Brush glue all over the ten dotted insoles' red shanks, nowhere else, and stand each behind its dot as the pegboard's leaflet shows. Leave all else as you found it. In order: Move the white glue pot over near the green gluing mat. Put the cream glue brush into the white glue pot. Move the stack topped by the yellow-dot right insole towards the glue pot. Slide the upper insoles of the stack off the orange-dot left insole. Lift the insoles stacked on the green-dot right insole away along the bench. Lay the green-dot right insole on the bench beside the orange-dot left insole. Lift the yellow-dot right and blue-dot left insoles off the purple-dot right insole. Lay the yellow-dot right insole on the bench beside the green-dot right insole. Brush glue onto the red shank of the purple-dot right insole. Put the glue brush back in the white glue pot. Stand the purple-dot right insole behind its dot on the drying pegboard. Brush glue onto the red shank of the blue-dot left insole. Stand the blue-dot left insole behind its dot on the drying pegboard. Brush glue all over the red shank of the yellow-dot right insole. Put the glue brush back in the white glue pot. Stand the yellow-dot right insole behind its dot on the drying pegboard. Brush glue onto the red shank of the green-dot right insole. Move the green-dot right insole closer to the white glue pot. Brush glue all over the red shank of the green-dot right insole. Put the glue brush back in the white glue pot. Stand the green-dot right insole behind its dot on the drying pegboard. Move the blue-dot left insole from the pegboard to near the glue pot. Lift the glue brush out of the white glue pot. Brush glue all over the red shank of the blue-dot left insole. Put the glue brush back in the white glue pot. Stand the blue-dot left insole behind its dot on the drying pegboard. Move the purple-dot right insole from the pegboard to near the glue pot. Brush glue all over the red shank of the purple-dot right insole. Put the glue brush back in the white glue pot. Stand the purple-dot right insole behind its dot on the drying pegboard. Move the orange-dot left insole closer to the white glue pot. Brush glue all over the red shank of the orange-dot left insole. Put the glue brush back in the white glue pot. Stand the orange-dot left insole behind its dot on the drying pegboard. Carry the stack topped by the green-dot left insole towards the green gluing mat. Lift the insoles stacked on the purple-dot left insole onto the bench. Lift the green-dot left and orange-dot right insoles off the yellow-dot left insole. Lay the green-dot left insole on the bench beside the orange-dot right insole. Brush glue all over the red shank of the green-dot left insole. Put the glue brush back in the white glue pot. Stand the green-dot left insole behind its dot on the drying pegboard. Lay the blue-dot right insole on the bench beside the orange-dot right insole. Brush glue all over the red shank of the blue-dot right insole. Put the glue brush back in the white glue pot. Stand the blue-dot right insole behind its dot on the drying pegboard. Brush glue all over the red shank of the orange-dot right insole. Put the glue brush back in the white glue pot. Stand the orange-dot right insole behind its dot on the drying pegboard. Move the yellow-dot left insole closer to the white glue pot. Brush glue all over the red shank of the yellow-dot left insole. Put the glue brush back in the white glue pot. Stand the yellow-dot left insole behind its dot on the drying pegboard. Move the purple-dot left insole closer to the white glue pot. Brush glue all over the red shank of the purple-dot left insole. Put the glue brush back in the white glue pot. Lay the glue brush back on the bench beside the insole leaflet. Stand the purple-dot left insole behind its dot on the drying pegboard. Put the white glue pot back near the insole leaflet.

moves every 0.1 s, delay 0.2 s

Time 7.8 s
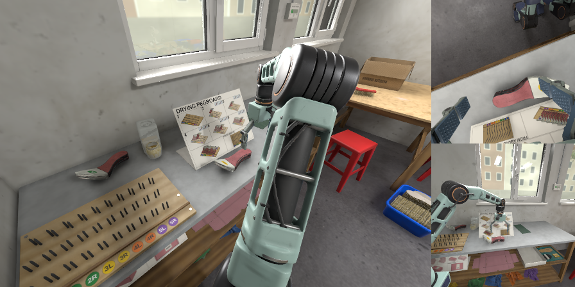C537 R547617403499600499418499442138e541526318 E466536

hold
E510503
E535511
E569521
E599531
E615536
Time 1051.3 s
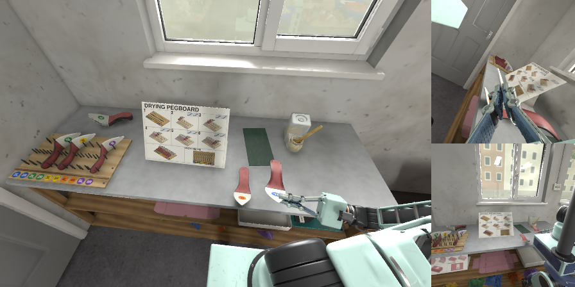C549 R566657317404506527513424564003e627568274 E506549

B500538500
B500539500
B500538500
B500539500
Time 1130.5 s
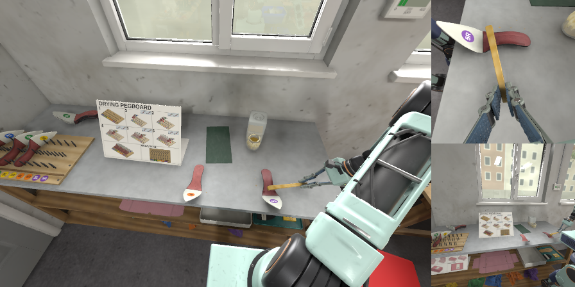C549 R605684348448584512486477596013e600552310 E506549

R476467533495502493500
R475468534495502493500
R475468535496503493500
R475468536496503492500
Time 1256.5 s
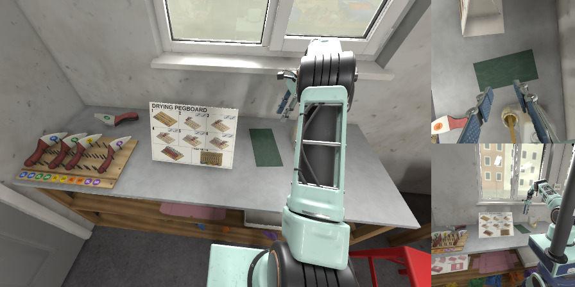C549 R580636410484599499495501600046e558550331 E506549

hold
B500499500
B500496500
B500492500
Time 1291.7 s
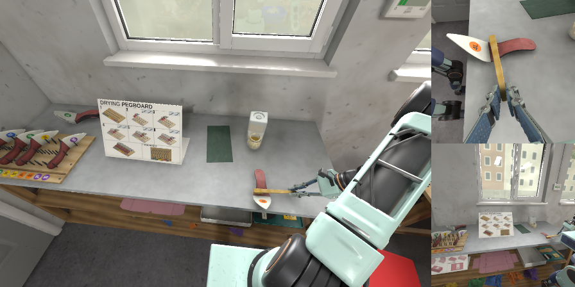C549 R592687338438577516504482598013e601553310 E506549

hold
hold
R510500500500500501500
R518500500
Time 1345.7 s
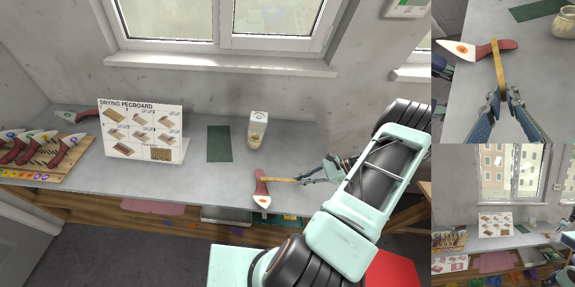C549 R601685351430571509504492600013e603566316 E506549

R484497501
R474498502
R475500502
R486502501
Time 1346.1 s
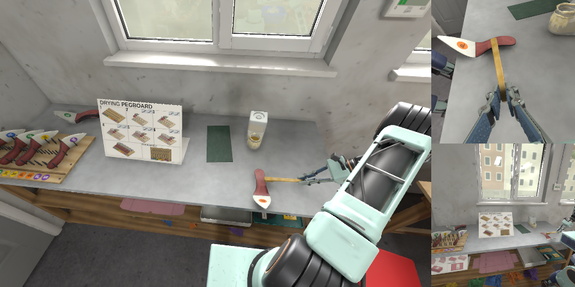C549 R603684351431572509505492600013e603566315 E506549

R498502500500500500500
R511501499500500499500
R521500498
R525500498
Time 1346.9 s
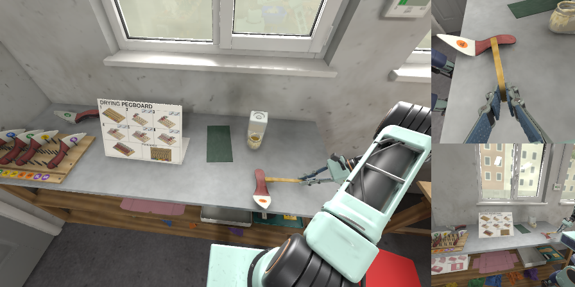C549 R606685351432572509504492600013e604567315 E506549

R475500502
R486502502
R499503500500500500500
R512502499
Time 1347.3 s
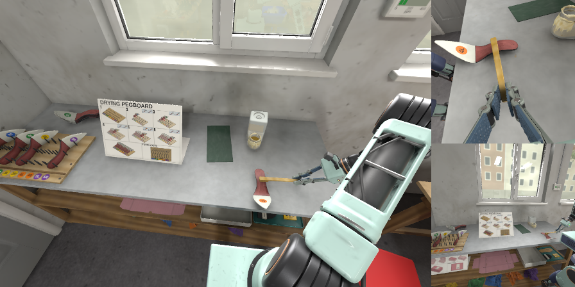C549 R597684352433573509505492600013e601562316 E506549

R520500498
R524499498500500499500
R521500499
R503499499
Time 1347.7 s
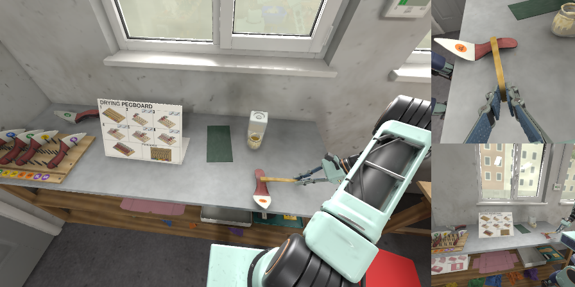C549 R601685351433573509504492600013e602564315 E506549

R484497501
R474497502
R475500502499500500500
R487502502
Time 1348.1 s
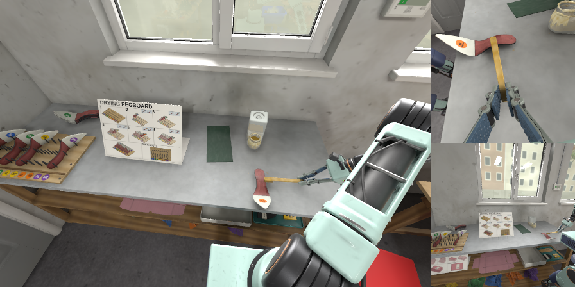C549 R603684351433574509505491600013e602564315 E506549

R499502501500500500500
R511501499e501504501
R520500498500500499500
R524500498
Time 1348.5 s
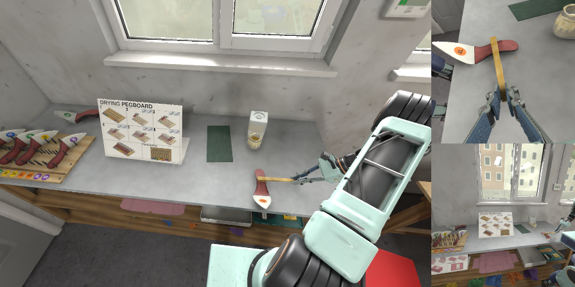C549 R597684352434574509505492600013e600561316 E506549

R522500498
R504498499
R484497501
R474498503500500499500
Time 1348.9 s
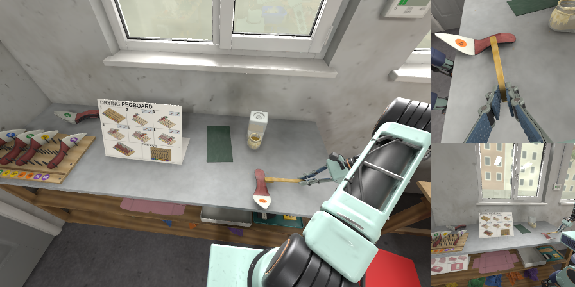C549 R606684351434575509504492600013e603565315 E506549

R475500502
R486502501
R499502500500500500500
R512502499
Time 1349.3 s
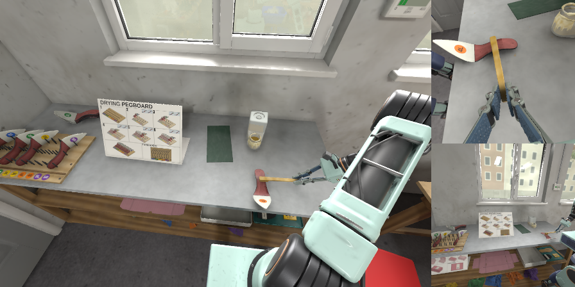C549 R599684352435575509505492600013e599560317 E506549

R520501498500500499500
R524500498
R522499498500500499500
R504498500
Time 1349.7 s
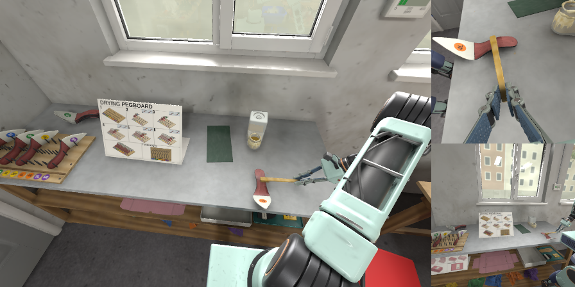C549 R600685351435575509505492600013e600562316 E506549

R484497501
R473498502
R475500502
R486502502500500500500
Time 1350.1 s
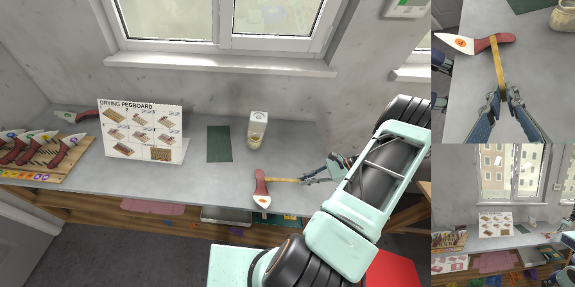C549 R604684351436576509504492600013e600562316 E506549

R499502500
R511501499500500500500
R520501498
R525500498500500499500
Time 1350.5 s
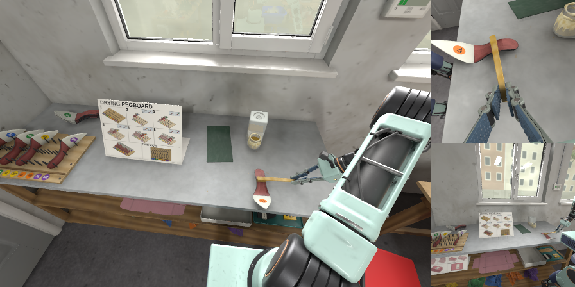C549 R597684352436576509504492600013e598559317 E506549

R522499498
R504498500
R484497501
R474498502
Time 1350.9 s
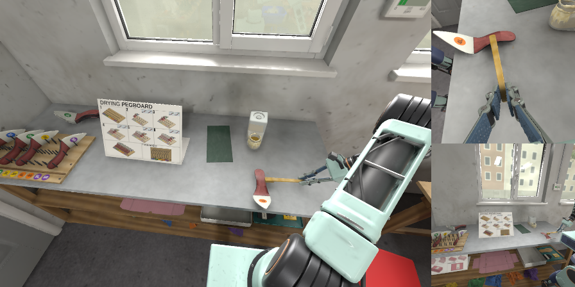C549 R606684351437577509504492600013e602563315 E506549

R475501502
R486502502
R499502500500500499500
R512501499
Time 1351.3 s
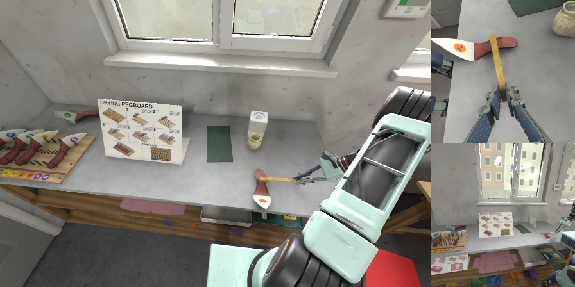C549 R599684351437577509504492600013e598559316 E506549

R520500498
R524500496
R522500498497500500500
R505497517486501500500
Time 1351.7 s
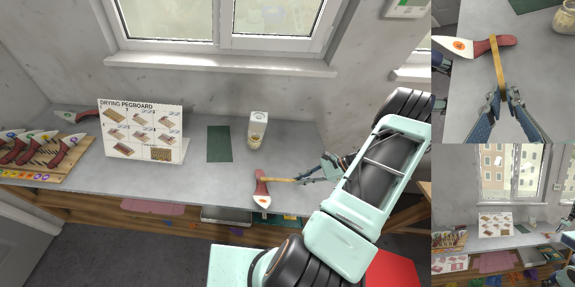C549 R600684351438578509504492600013e599560316 E506549

R486494537477500501500
R477499543481499500500
R480506535490500500500
R488505520
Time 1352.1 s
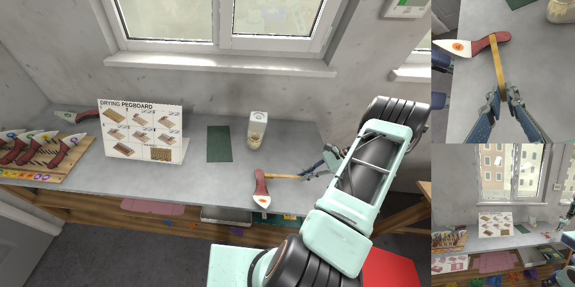C549 R604683359437578495505511599013e596569323 E506549

hold
hold
hold
R493501497499500500500
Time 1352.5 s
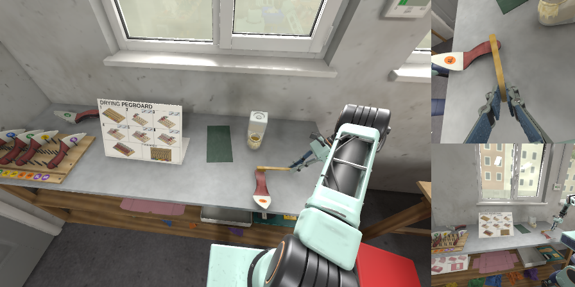C549 R598685368437577487504520598013e592577328 E506549

R487502494498500500500
R488502495
R497503498499499499500
R511502499
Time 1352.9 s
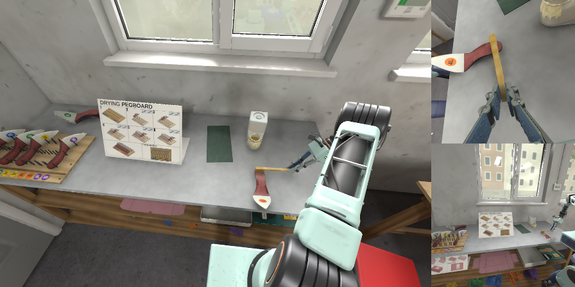C549 R595685367437577487505521598013e590575328 E506549

R522500498
R528500498
R525500498500500499500
R504500500
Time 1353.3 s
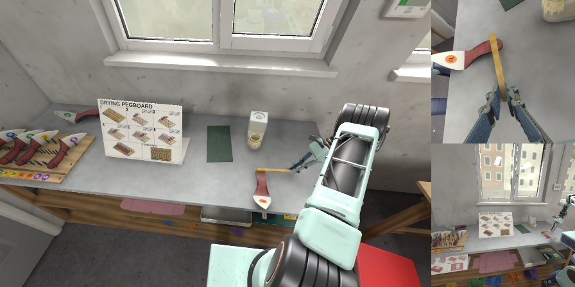C549 R599686366438577485504522598013e592577328 E506549

R481500502500500499500
R470500503e479481509
R474499502e482485508
R495499500
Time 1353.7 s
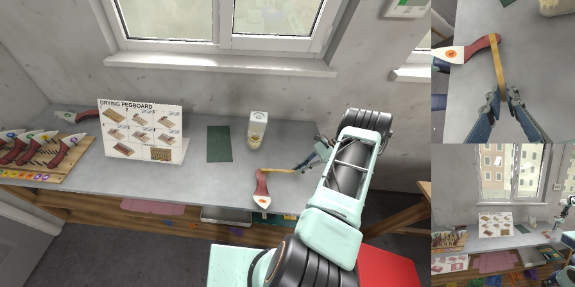C549 R601686366439578486504521598013e593578328 E506549

R519500498500500499500
R530501497
R526500498
R504500500
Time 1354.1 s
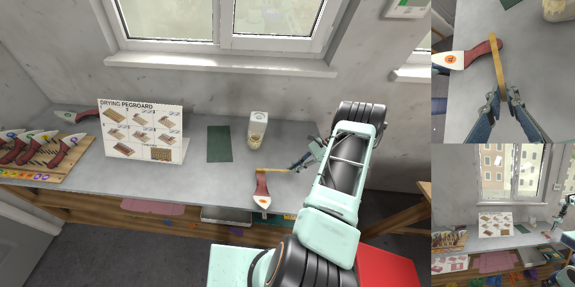C549 R599686366440579485504521598013e590576329 E506549

R481500502500500499500
R470499503
R473499502
R496500500
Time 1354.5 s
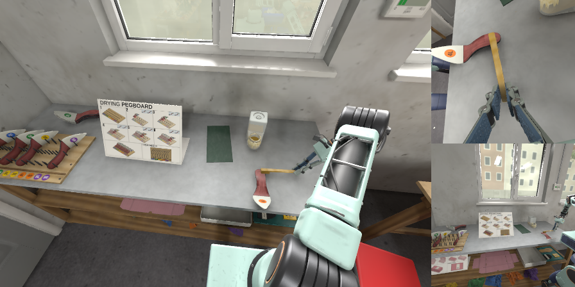C549 R601686366440579486505521598013e591577328 E506549

R520500499
R531500497500500500500
R526500498500500499500
R504500499
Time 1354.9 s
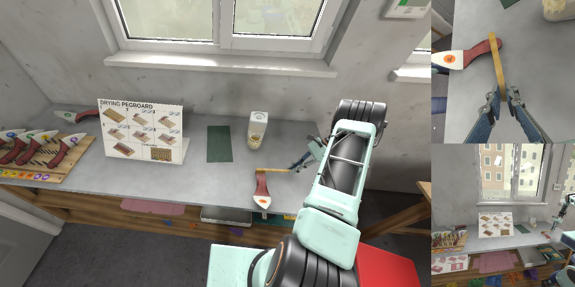C549 R599685366441579485505522598013e590575329 E506549

R481500501
R470500503500499499500
R474500503
R496500500500500499500
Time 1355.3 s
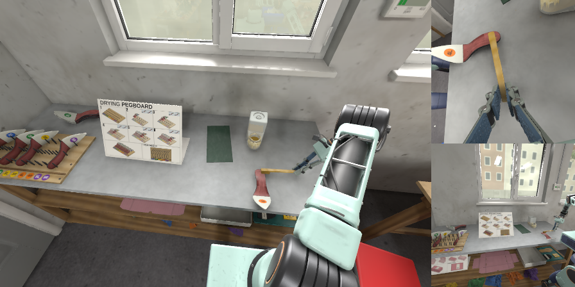C549 R603686365441580485505522598013e590576328 E506549

R519500498
R530500498500500500500
R526500498
R504500500500500499500
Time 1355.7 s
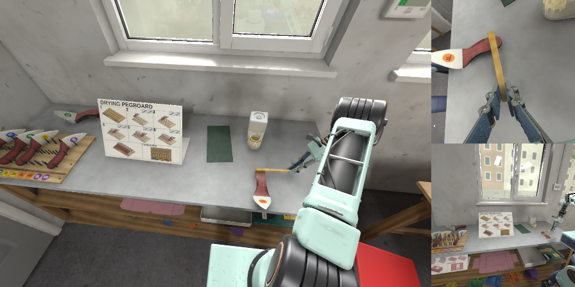C549 R597685366443581485505521598013e589573329 E506549

R481500501
R470499503
R474499502
R495500500
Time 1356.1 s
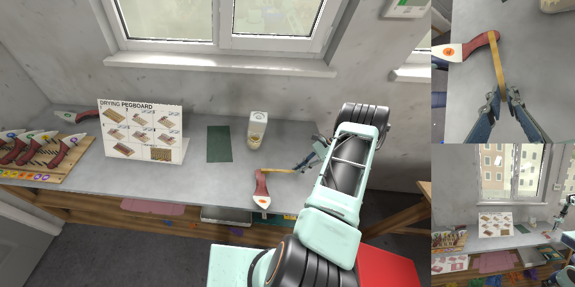C549 R601686366443581485505521598013e590575329 E506549

R518500498500500499500
R530500497
R527500498
R504500500
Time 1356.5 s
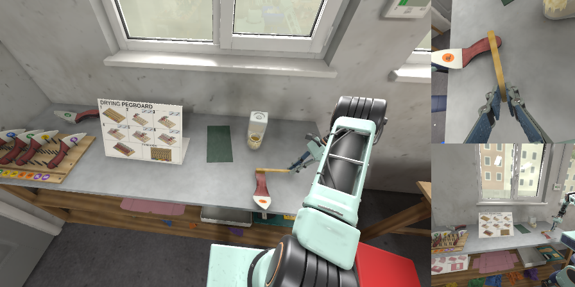C549 R597685366444582485505521598013e588572329 E506549

R481500502500499499500
R470500503
R474499502
R496500500
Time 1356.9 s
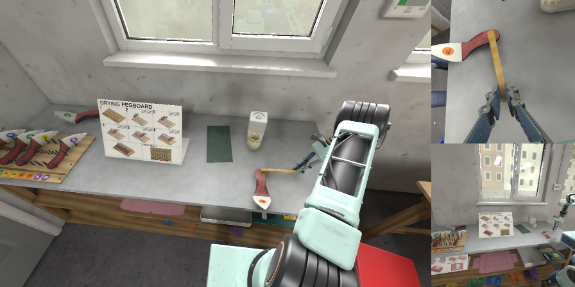C549 R602686366444582485505521598013e589574329 E506549

R518500499500500499500
R530500497
R526499498
R505500500e499505502
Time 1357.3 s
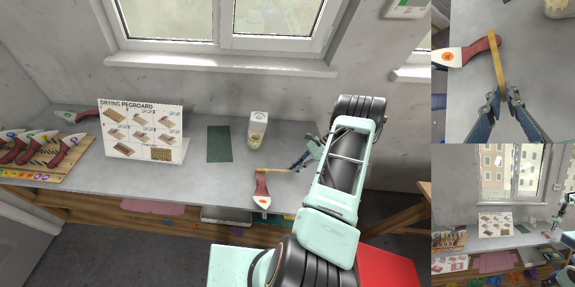C549 R599685366446583484504521598013e587572329 E506549

R482501502500500499500e485490506
R470500502
R473499502
R496499500
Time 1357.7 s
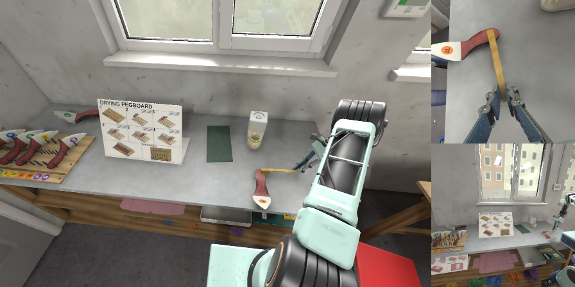C549 R601685366446583485505521598013e587573330 E506549

R518500499500500500500
R530500498500500499500
R527500497
R504500500
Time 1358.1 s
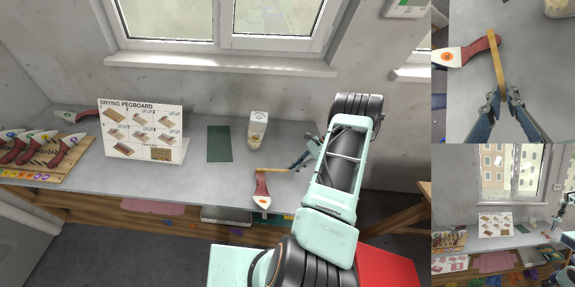C549 R597685366447584484505521598013e586571330 E506549

R481500501
R470500503
R473500502500499499500
R496500500
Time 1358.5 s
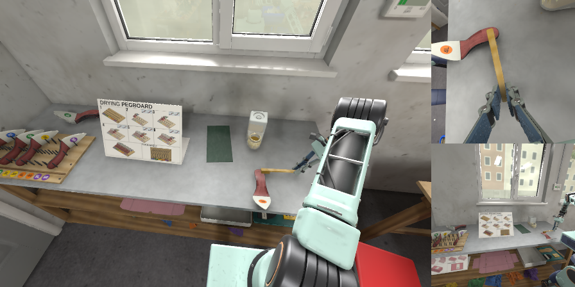C549 R601685366448584484505521598013e587571330 E506549

R519499499499500499500
R530500497
R526500498
R504500500
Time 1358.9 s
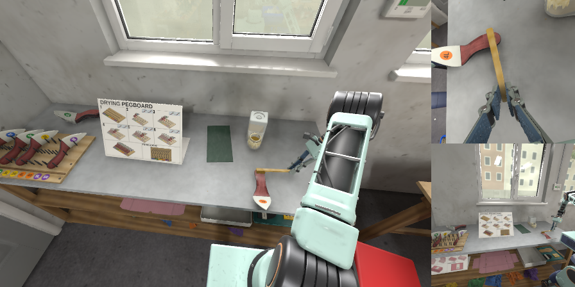C549 R599685366449585483504522598013e585570330 E506549

R481500502500500499500
R470500502
R473499502
R496500500500500500500
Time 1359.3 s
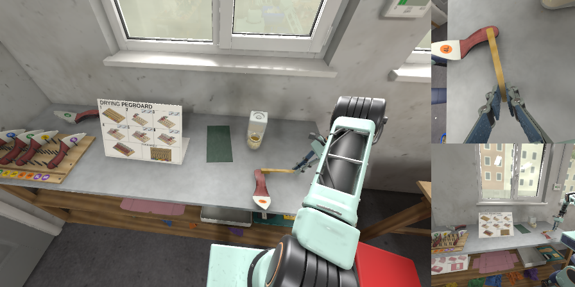C549 R601685366449585484505522598013e586571330 E506549

R519500499
R530500498500500500500
R527500498
R504500499500500499500
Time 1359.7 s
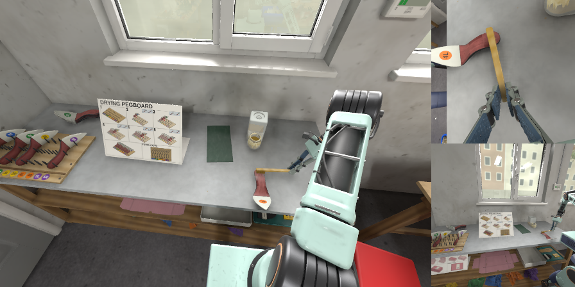C549 R598685366450585483505522597013e584569330 E506549

R481500502
R471500504500499498500
R473499502501499499500
R488492486507500500500
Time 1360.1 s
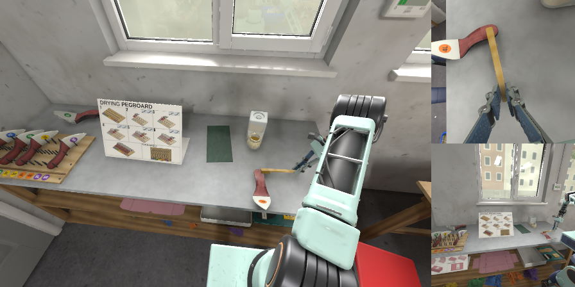C549 R601685366451586484505521598013e585570330 E506549

R502486467514500500500e503454477
R506490456524500499500e518448460
R504501454531500499500
R502505462527500499500
